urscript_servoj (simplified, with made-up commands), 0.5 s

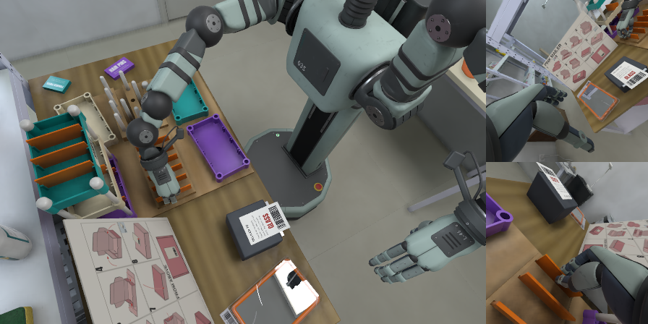R joints 102 -4 44 45 10 -48 -83, 604 60 849, 0 0 -100, 10 100 0, 0, tips 13 32 105, 18 43 106, 3 45 105, -11 44 103. L joints 160 -3 -86 109 -76 -30 -19, 341 447 1118, 0 0 -100, -100 0 0, 81, tips 13 10 103, 18 -89 104, 3 -89 105, -11 -90 102. Torso joints 651. Base. Camera 631 345 1576, -30 -33 -90, -84 54 8
right: servoj([1.7779, -0.0633, 0.7699, 0.7903, 0.1795, -0.8410, -1.4460])
right: rq_move(255)
right: set_thumb([0.013, 0.032, 0.105])
right: set_index([0.018, 0.043, 0.106])
right: set_middle([0.003, 0.045, 0.105])
right: set_ring([-0.011, 0.044, 0.103])
left: servoj([2.7957, -0.0515, -1.5010, 1.9045, -1.3287, -0.5302, -0.3268])
left: rq_move(0)
left: set_thumb([0.013, 0.010, 0.103])
left: set_index([0.018, -0.089, 0.104])
left: set_middle([0.003, -0.089, 0.105])
left: set_ring([-0.011, -0.090, 0.102])
set_torso([0.651])
set_base([0.000, 0.000, 0.0000])

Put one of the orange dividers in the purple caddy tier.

right: servoj([1.9505, 0.0603, 0.8519, 1.0954, 0.2485, -0.7663, -1.4539])
right: set_thumb([0.013, 0.042, 0.102])
right: set_index([0.018, 0.040, 0.104])
right: set_middle([0.003, 0.043, 0.104])
right: set_ring([-0.011, 0.043, 0.102])
left: servoj([2.7963, -0.0533, -1.5013, 1.9054, -1.3291, -0.5307, -0.3264])
set_base([0.000, 0.000, -0.0002])
